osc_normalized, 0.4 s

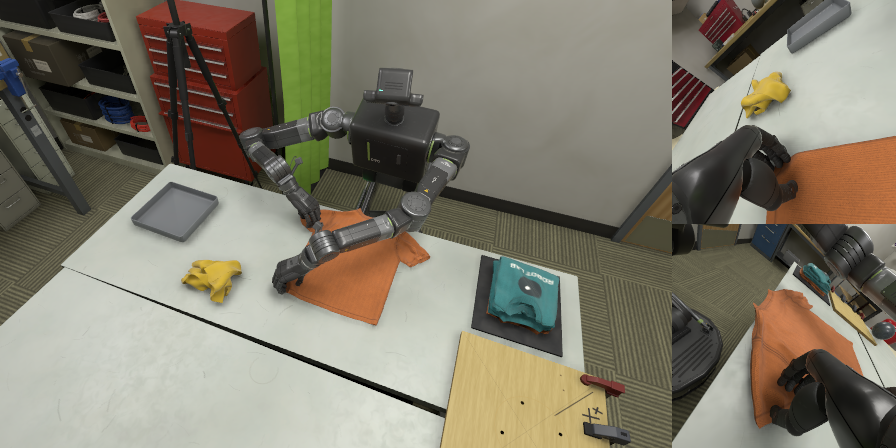R 417 -188 16, 0 0 -100, 9 100 0, 28, tips 15 25 124, 21 68 125, 4 68 125, -13 68 122, -28 70 109. L 690 -117 16, 0 0 -100, -40 91 0, 26, tips 15 -26 124, 21 -67 125, 4 -67 125, -13 -67 122, -27 -70 110. Base. Camera 1280 261 1026, -63 -25 -73, -39 92 2

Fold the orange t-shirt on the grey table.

[0.001, 0.029, 0.000, 0.000, 0.000, 0.000, 0.67, 0.000, 0.019, 0.000, 0.002, -0.036, 0.000, 0.000, -0.039, -0.001, 0.000, -0.039, 0.000, -0.001, -0.039, 0.000, -0.014, 0.027, 0.000, 0.000, 0.000, 0.000, 0.71, 0.000, -0.021, 0.000, 0.000, 0.037, 0.000, 0.000, 0.032, 0.000, 0.000, 0.036, -0.001, -0.001, 0.038, 0.000, 0.000, 0.000, 0.000]
